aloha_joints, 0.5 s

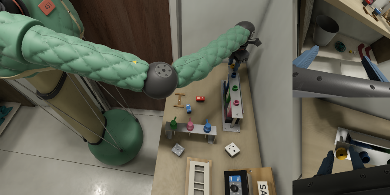R joints 67 11 -85 60 70 -79 28, 918 36 945, 0 0 -100, 36 -93 0, 38. L joints -39 -4 1 113 63 -30 123, 397 130 756, 79 -43 -44, -31 -89 33, 110. Torso joints 919. Base. Camera 640 -683 1693, -19 57 -80, 98 8 -17
[-0.679, -0.071, 0.010, 1.965, 1.107, -0.529, 2.153, 1.00, 1.172, 0.196, -1.481, 1.044, 1.220, -1.384, 0.492, 0.35, 0.919, 0.000, 0.000, 0.000]

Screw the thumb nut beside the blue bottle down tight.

[-0.678, -0.070, 0.009, 1.962, 1.110, -0.527, 2.149, 1.00, 1.209, 0.198, -1.559, 1.042, 1.283, -1.341, -0.552, 0.35, 0.921, 0.000, 0.000, 0.000]
